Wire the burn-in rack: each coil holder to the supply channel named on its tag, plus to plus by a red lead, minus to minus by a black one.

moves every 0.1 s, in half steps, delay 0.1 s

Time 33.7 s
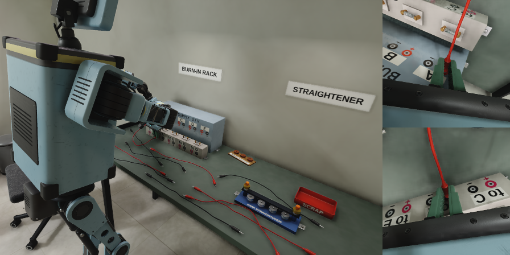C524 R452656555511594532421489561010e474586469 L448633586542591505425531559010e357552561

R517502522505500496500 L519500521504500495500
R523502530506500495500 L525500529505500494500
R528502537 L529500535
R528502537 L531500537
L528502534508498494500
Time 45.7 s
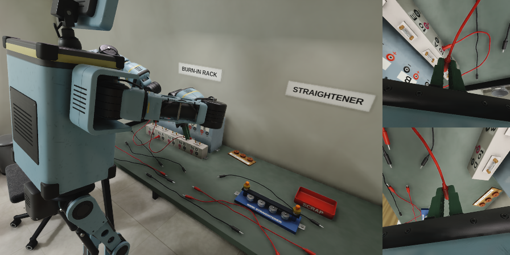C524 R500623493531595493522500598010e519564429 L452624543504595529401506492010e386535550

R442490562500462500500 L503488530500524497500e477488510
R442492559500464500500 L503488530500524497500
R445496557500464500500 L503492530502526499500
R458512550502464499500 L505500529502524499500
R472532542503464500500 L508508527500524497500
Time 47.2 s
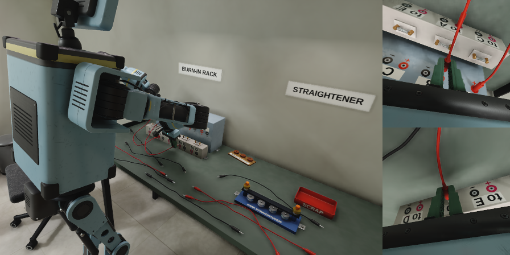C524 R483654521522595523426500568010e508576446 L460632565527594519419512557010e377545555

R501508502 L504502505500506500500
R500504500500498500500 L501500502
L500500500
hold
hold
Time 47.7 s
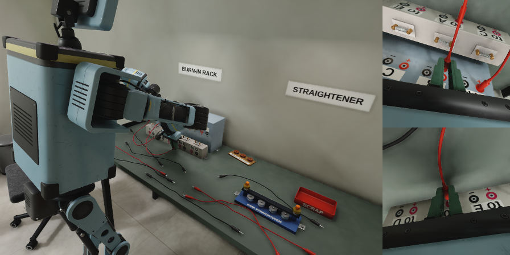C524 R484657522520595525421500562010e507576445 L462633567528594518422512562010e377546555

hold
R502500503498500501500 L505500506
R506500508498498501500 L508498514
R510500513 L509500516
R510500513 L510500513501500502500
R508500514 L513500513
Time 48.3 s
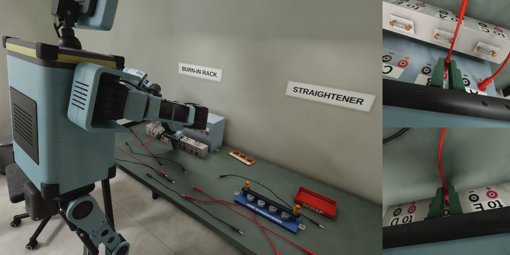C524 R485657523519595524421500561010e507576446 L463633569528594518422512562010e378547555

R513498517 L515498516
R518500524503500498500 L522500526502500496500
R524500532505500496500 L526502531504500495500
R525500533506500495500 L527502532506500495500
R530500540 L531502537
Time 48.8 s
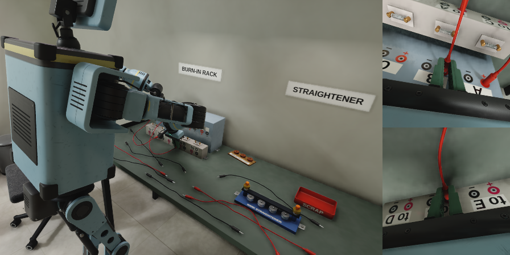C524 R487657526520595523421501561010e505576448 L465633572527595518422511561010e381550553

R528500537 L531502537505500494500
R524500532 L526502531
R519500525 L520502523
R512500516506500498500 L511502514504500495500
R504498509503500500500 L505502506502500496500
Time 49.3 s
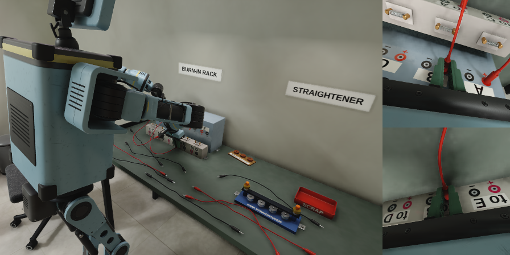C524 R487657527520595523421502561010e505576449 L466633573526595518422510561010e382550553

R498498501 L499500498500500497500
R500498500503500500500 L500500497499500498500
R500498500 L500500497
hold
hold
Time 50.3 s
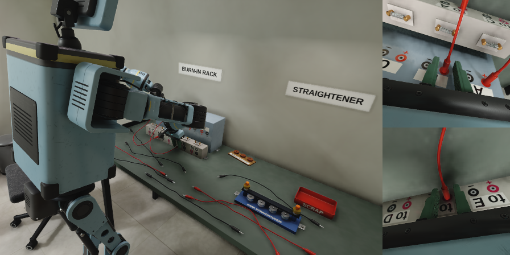C524 R487657526519595524421500561028e506576448 L465633572527594518422511561028e381549554

R496482495 L495482496
R494466492500504500500 L489468496500498500500e488470504
R492452489500508500500 L482462493500494500500
R490442487500516500500 L478464494500490500500
R492442486500526500500 L472474496500484503500
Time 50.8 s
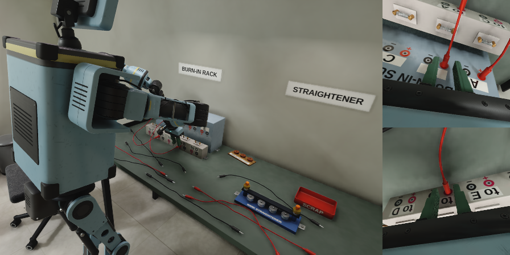C524 R486650525520595524423500564028e508572447 L463627571527594519420511560028e378544555

R494440489500532500500 L470480500500478503500
R494440489500534500500 L473484501500476503500
R493440488499536498500 L470488500500476503500
R492442486499536498500 L468488501501476502500
R491446484500536500500 L464490502500476503500
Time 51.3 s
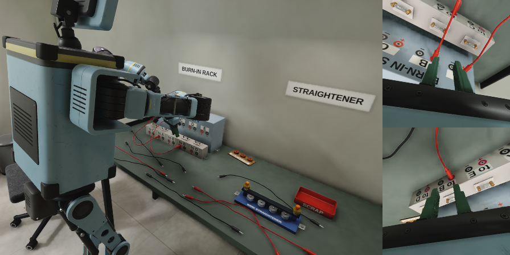C524 R484634521526595517445500583028e509566448 L456622571521595523410509543028e374538556

R487452480500538500500 L461490505500476503500
R484460472500536500500 L453492508500476503500
R479468466500536500500 L446494511500478503500
R478478464500536500500 L441496512500478503500
R475486464498536501500 L441500512500476503500e466484505
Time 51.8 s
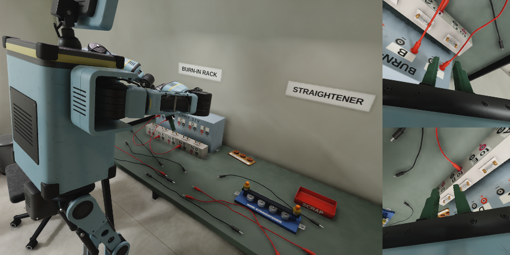C524 R480621515531595507477500597028e509562449 L443619572513595527403507521028e366533558

R475498464497536500500 L441506512500476503500e463496508
R475508464499538498500e496492508 L441512512500476503500e457516513
R475514464500536500500e499484508 L441516512500476503500e458518512
R475512464500536500500e498482507 L441514515501476502500
R474516462500538500500e498488507 L441514512501476502500
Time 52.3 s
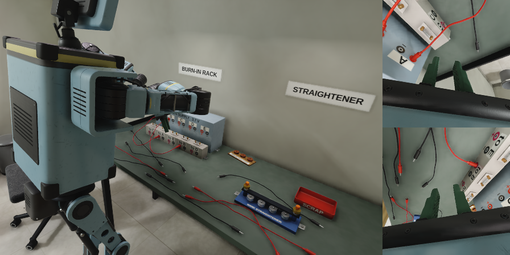C524 R473621505531595496512500599028e508560451 L427621576504596529400505499028e355534560

R475514464500538500500e496496505 L443514511500476503500e458518507
R476520465500536500500e496496505 L443522511500476503500e460530508
R478524471500536500500e496500505 L450524510500476503500e470524503
R482532476500536500500e494516502 L462532509500476503500
R488544481500538500500 L474544505500476503500
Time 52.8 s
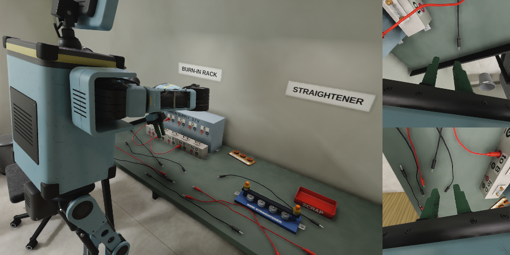C524 R467626495528595486546500589028e507559452 L411626579496595530403503476028e345539562

R494552489500536500500 L482552503500476503500
R494558492500536500500 L488558501500476503500
R494556495500536500500 L491556502501478502500
R496552495500534500500 L493552500501480502500
R496544495501528502500 L494544499501482502500
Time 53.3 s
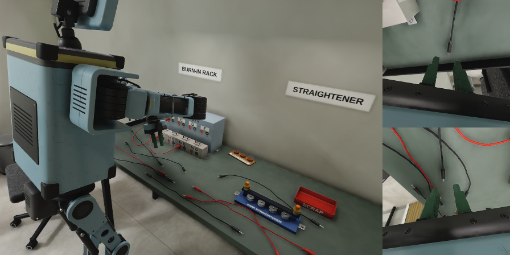C524 R464640491522595476574500567028e505569452 L406640580487595528411501454028e348547562

R498532497501520502500 L496532501501486502500
R499520498500512500500 L497518500500492500500
hold
L500502500
hold
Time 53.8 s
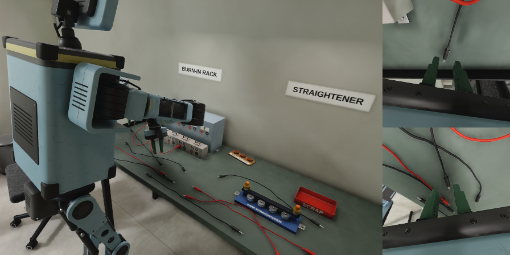C524 R464648491517595473584500554028e504574451 L405648579483595526417500445028e351552562

hold
R503508498500500500492 L498506504500500500492
R505516494 L495516506
R509528488500498500500 L491528512
R513536485 L489534516e494532499
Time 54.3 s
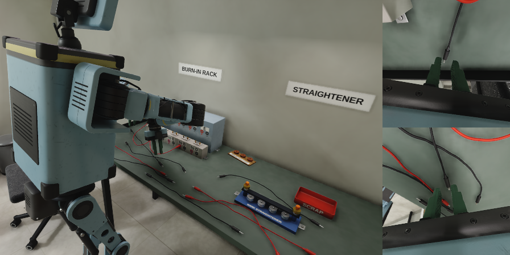C524 R464650490517595473584500554020e504575450 L405650580483595526417500445020e351553562

R513540485 L490538513e493536498
R509536488500498500500 L491536512
R505530494 L496530508
R502526496 L497526502
R502518499 L500518500
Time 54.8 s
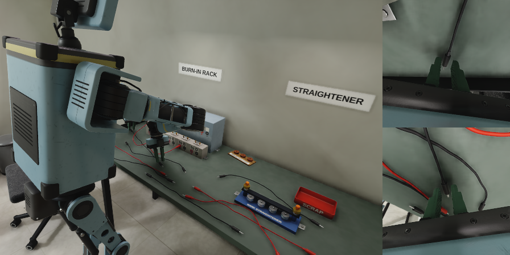C524 R467659487517595474583500556020e505579447 L402659583483595526417500445020e351560561

R500512500 L501510502
L500506500
hold
hold
R498502501500500500480 L499502498498500501480
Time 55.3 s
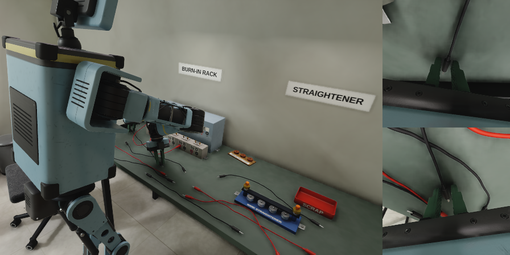C524 R467662486518595474583500556020e504580447 L402662584483595527417500445020e352562561

hold
hold
R500502500 L502502503
hold
hold
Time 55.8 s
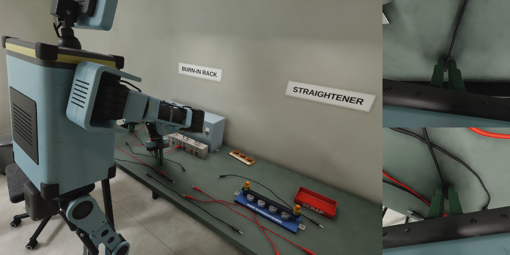C524 R467662486518595474583500556010e504581447 L402662583482595526417499445010e352562561

hold
R502490499500498500500 L496490495502504499500
R500476497500496500500 L492476489502508499500
R498464497502492499500 L480464477500514500500
R497460492502488499500 L469460463498518501500
R496466491500488500500 L457466450500520500500
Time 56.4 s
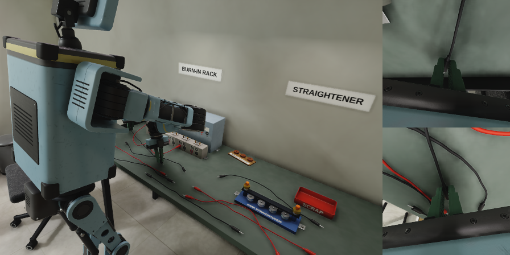C524 R467657486519595475581500559010e505578447 L400657581484595528413500450010e347558562

R496474491500488500500 L451478442500522500500e430494498
R494484489500486500500 L448486439498522501500e431504495
R494488489500486500500 L446488436498522501500e437502493
R494488489500486500500 L447490434500522500500e433510488
R494486489500486500500 L449488436500522500500e435512484
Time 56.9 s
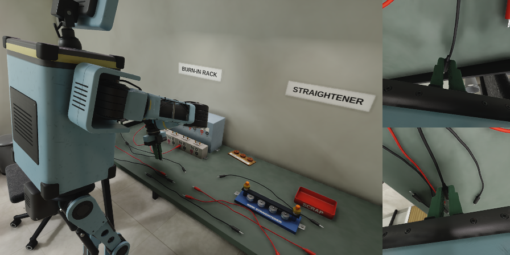C524 R465651483522595478573499568010e508574446 L387651565490595530405500469010e329555561

R494478492503484500500 L459478443501522502500
R492466496503478500500 L478466451501522502500
R490446503502472499500 L502448463498520501500
R488432511500468500500 L522434476498518501500
R490428520501466502500 L538430484500518500500
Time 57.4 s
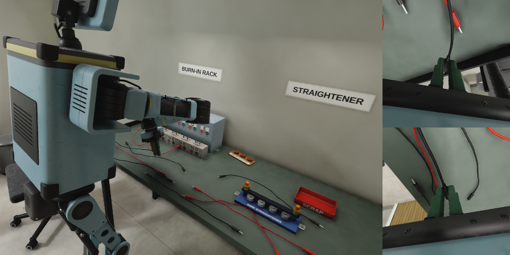C524 R463642482526595485558498581010e509569447 L379642550497595531401500490010e317555558

R497434530503464500500 L550434490500518500500
R510448546502464499500 L562446495498518501500
R520462563502466499500e495460514 L571462501500518500500e561472514
R529476578503464500500e494466512 L578476506500518500500e570476512
R534484587503464500500 L582484508500518500500
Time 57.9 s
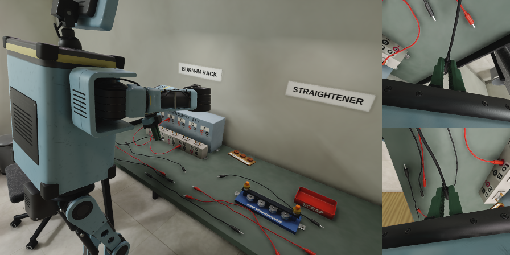C524 R464626493529596495528496596010e509557451 L394626548502595531400500507010e327547561

R535488589503464500500 L583488507500518500500
R535484589504462502500 L582486505500518500500
R535484589506462501500 L580484507499518498500
R535486589504464499500 L582488508500518497500
R532492581503464500500 L574498509502518499500
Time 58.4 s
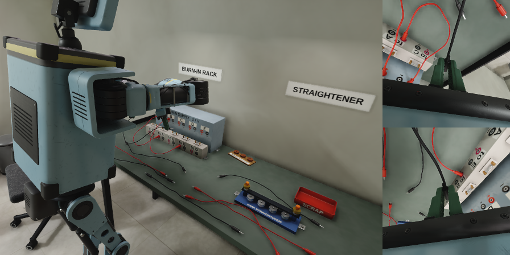C524 R474622517528596508493494600010e506552455 L417622550507595530403500524010e346544562

R529498574503464500500 L564514509500518500500
R525510562504462499500 L548538511500520500500
R518520547504462499500 L531562511502520499500e528528497
R514528535503464500500 L518580511502518499500
R513530530503464500500 L513586513500518500500
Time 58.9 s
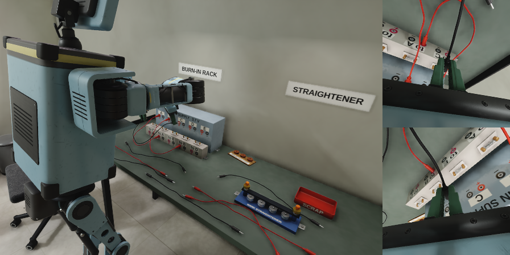C524 R481623536523595520459491591010e503553458 L432630553513595529409500542010e358548561

R512532529503464500500 L511588512500518500500
R512528529504464499500 L511580512499518498500
R513524527504464499500 L508568511500518500500
R515516526503468500500 L507552510502516499500
R512510519503476500500 L508534507502512499500
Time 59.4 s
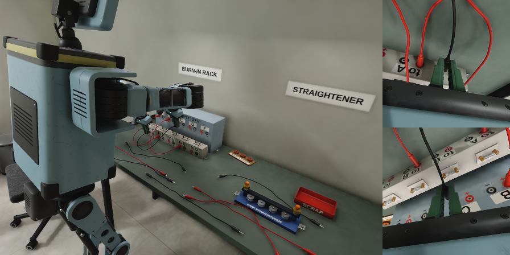C524 R485631544515595529431489571010e502559458 L435652556517595526418500557010e362560560

R507508512503484500500 L504522505500508500500
R505504506 L501510502
R501500502500498500500
hold
hold
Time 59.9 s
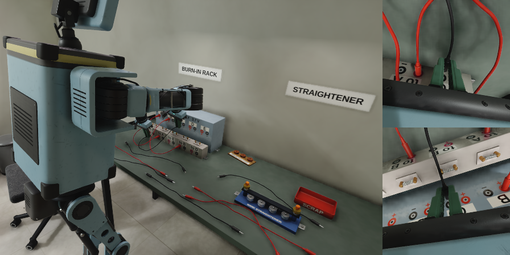C524 R487633547511594532422488561010e502560458 L437657557519595525421500562010e363563559

R505500506 L505500506
R511500512499498498500 L510498513
R510500513 L511498514
R508500511 L510498513
R510500513 L511500514
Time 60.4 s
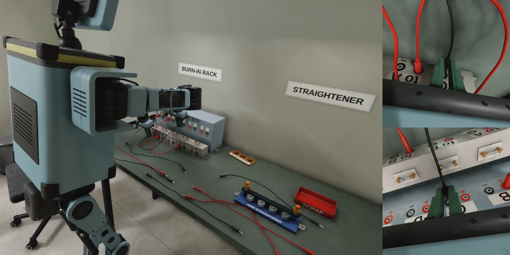C524 R489633550511594532421489561010e500561460 L438657560519595525421500562010e364563559

R513500517 L515500516
R517500525504500499500 L521500527503500498500
R521500531508500497500 L525502533505500496500
R523500533 L527502535506500495500
R528500537506498495500 L530502540
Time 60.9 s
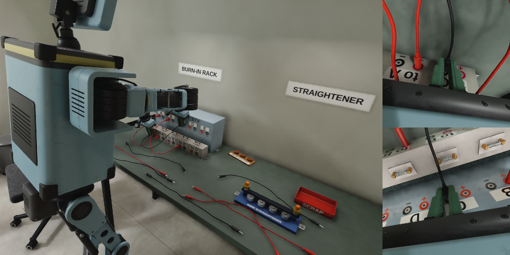C524 R491633552512594531422489561010e497562462 L440657562518595525421499561010e366563558

R526500538 L532502541
R521500531508500497500 L529502538
R515500523507500500500 L519502525
R508500514506500501500 L512502516504500495500
R502500506503500500500 L506502508500500497500
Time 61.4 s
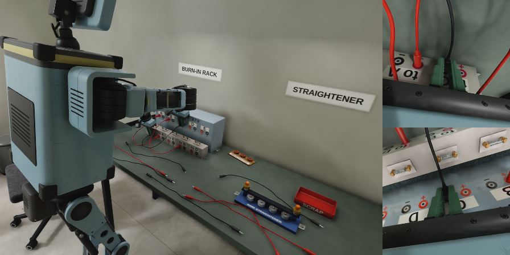C524 R491633553512594531421490561010e496562463 L441657563518595525421499562010e367564558

R497498500501500502500 L500500500
R496498498 L500500500
L500500500500500500500
hold
hold
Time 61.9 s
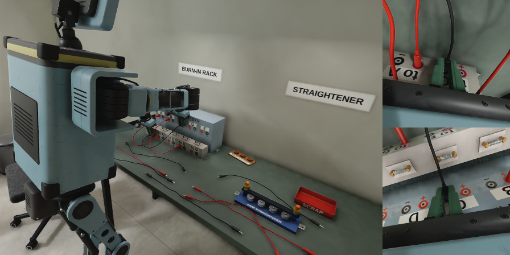C524 R491633553511594532421489561010e498561462 L441657563519595525421499562010e366563558

hold
hold
L499502498
L498502497
hold
hold
R497498500
R498498501498500501518 L498502497500500500518
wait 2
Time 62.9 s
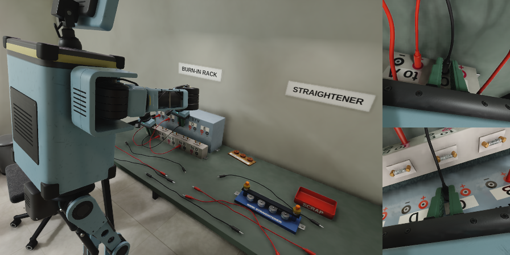C524 R491633553511594532421489561019e498562462 L441658562519595525421499562023e366563558

R501500502
R502498499 L500496500
R497488492 L498486497e500484503
R495476486 L495474494
R495466481500506500500 L493458490500496500500
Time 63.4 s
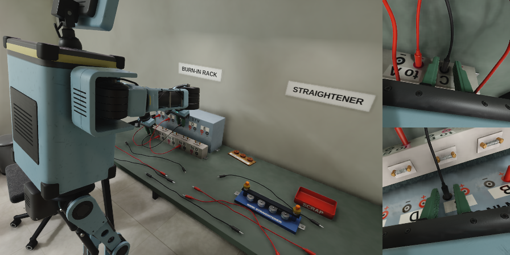C524 R491631552511594531421489561028e498561462 L440655562519595525421499562028e366562559

R499462478500512500500 L490446487500492500500
R502466473500522500500 L489438488500486500500
R505476471497530500500 L489440488498482501500
R507484470496534501500 L491440492498480501500
R508486471496536501500 L491440492500478500500
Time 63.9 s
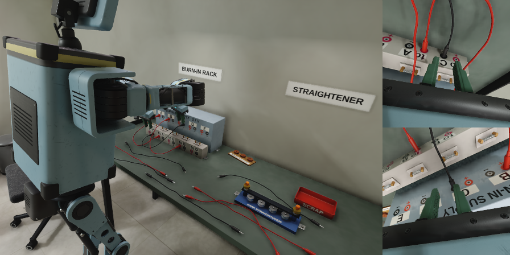C524 R491623545517595528434489575028e503555458 L438640559516595527415499552028e362554560

R509490468497538500500 L491442492500478500500
R507490467497538500500 L489444488500478500500
R507490460498538501500 L486450485500478500500
R506490452498536501500 L481460482500478500500
R507494447496536501500 L479468479500476500500
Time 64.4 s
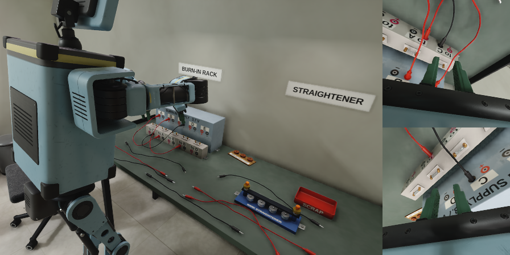C524 R493620535524595519465491593028e506552455 L434625556510595530406500533028e360546561

R505496441496538501500e516486478 L475474474498476501500e497480500
R505500438497538500500 L472480473500478500500
R505500438497536500500 L472488473500478500500
R503506438496536501500 L474500472498478501500
R505510438496538501500 L474506472500478500500
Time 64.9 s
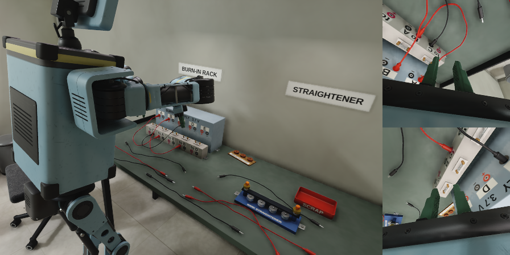C524 R495619518529596507500493600028e511549448 L427620548503595531401500511028e359542561

R505514438497538500500 L472512473500478500500
R504514436498538501500 L472514473500478500500
R503512438498536501500 L472514473498478501500
R503512438496536501500 L474514472498478501500
R504514439496538501500 L474512472500478500500
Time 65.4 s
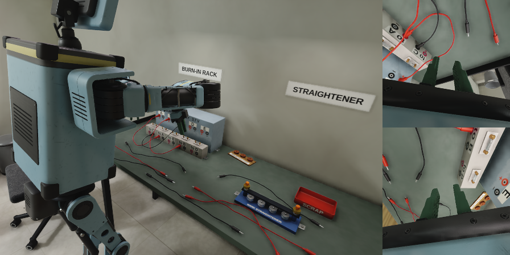C524 R496622501528596494535495594028e516551440 L420623541497595531401500490028e359544561

R504516439497538500500 L474514472500478500500
R502518443497538500500 L475520474500478500500
R501524452496536501500 L477526477500478500500
R501536464497536502500 L483536485500478500500e512520499
R500548477498536501500 L490546490500478500500
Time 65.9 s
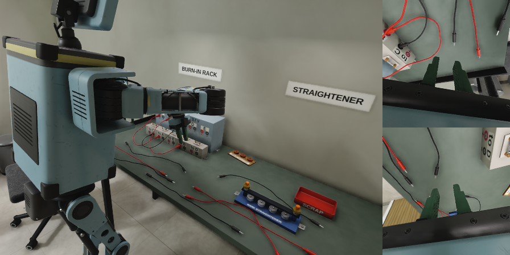C524 R496628486523596482566498575028e520555432 L413628534490595530405500469028e360549561

R501554484497538500500 L492554493500478500500
R499556488497536500500 L495558496500478500500
R497556490498534501500 L495556496500478500500
R498552491498532501500 L494552495500480500500
R498538494498524501500 L498540497500486500500
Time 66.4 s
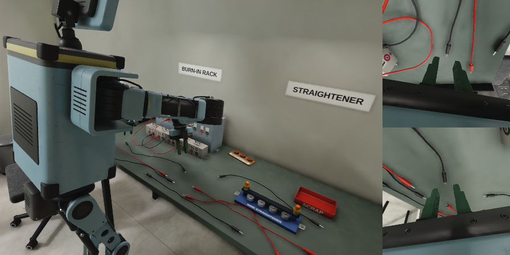C524 R496643482515595473588500548028e519564431 L411643532484595527414500449028e363559560

R498526497500516500500 L499526498499492498500
R499512498 L499512498499496498500
R499504498500502500500
hold
hold
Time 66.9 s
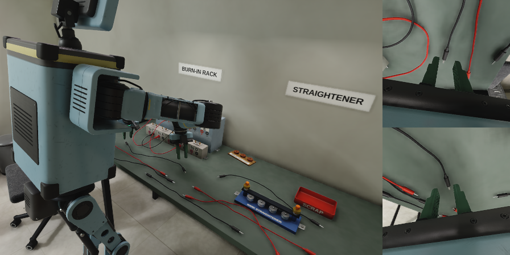C524 R496648481512595471592500539028e518568431 L410648532483595526417500444028e364563559

hold
hold
L501498502
hold
L501500502
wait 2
R503508498500500500492 L498506504501500502492
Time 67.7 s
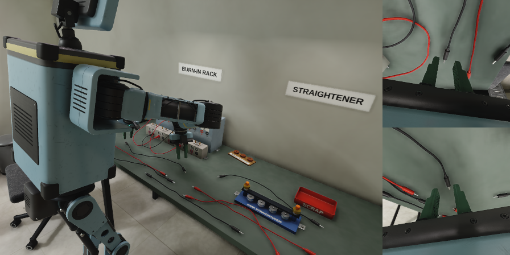C524 R496648481512595471592500539028e518568431 L411648532483595526417500445028e364563559

R505516494 L495516506
R506528485500498500500e501504494 L491526512501500502500
R509536483 L488534517504500502500
R509538486 L488538517504500502500
R506538485 L491538512504500502500
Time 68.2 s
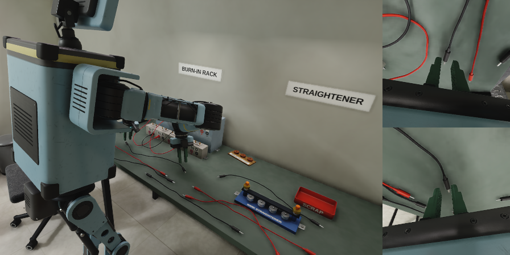C524 R497654478512595471592500540020e518569430 L409653535481594528417500444020e363565559

R503530490 L496530508
R502524496 L497524502
R500518500 L498516501
R500512500 L500512500
hold
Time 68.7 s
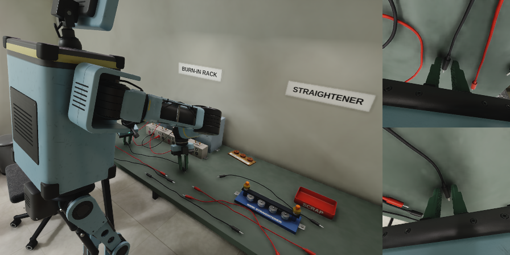C524 R498662476512595471592500540020e517573429 L407661536480593529417500444020e364570557

R500502500
R500502500500498500480 L500504500500500500480
hold
hold
hold
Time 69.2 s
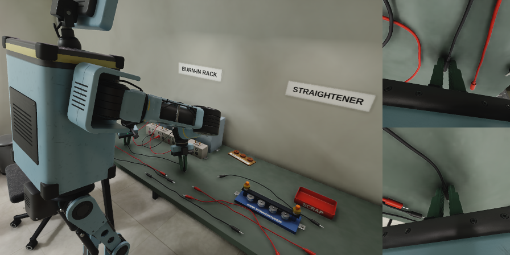C524 R498662476513595472592500540011e517573429 L407661536480593529417499445010e364570557

hold
hold
R499488498500494500500 L502490503500502497500
R498474494500488500500 L501476502500506497500
R493460485502478499500 L494462495500510497500
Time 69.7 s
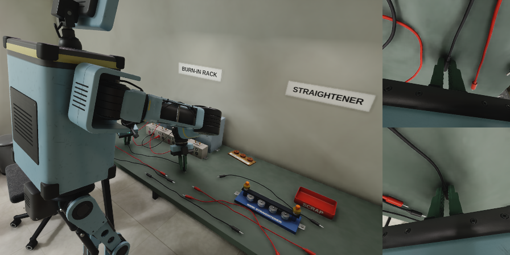C524 R498660476513595472590500543010e518573429 L407660536481594530416500446010e363570558

R484458472502470499500 L487456487499512496500e484466509
R476460458502466499500 L482460483499514496500
R471464452502464499500 L478466481500516497500
R462462461503462500500 L479462483500518497500
R457454480503462500500 L487454487499520496500
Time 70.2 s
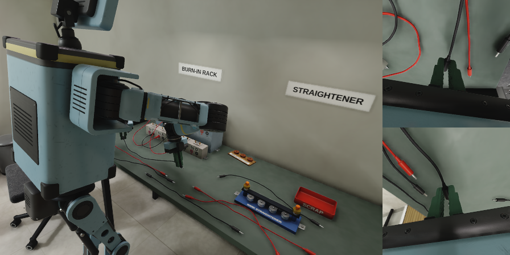C524 R492649466522596480573498569010e521566422 L403649532489594532410504458010e359562560

R452440506502464499500 L497442492499520496500
R449430529500464500500 L503430498500522493500
R448428547500464500500e486462561 L512428506500524493500
R448436557502464499500e479462569 L518436514501524494500
R452450572503464500500e473472573 L530450530501522494500
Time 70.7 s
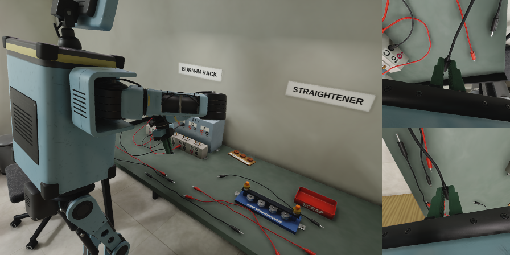C524 R478632472527596490545496589010e521558428 L404632532502595532403509478010e351551562

R457468586503464500500e467480573 L538466544500522493500
R460480599503464500500 L545480556498524494500
R460484603503464500500 L550482562500524493500
R460488603503464500500 L549488561500524493500e487484500
R460488603503464500500 L550486562501524492500
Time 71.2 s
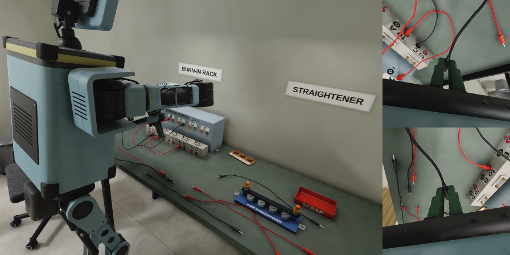C524 R466624497529596502511495599010e511553448 L416624546514594530401515499010e345544562

R460486603503462500500 L550486562500524493500
R462486605504462499500 L550486562500524493500
R462490602506464501500 L549488561502524493500
R464498595504464502500 L548490556502524493500
R472518582503464500500 L548498549500524493500
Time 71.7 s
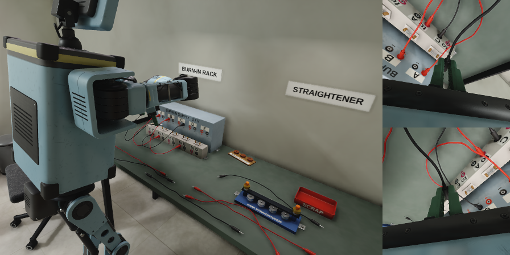C524 R456621526526596514476492597010e497551464 L429621563527593525405521522010e344542562

R483542566504464499500 L545510539500524493500e517506499
R497570545504464499500 L541524527500524493500
R506592528503462500500 L540530520501524494500
R511604517503462500500 L541536514501524494500
R512600516506464501500 L540534512501522492500
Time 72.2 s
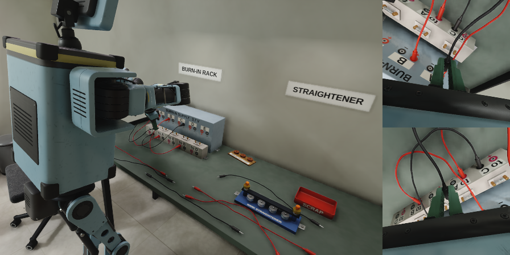C524 R453638540519595524444490582010e488560470 L441626572537591517414527543010e349545562

R511584514504466499500 L537528512500522493500
R507566512503470500500 L534522512500520493500
R504544509501476502500 L528514511501516494500
R504528505500484500500 L518508507500510497500
R502512503502492499500 L510502503
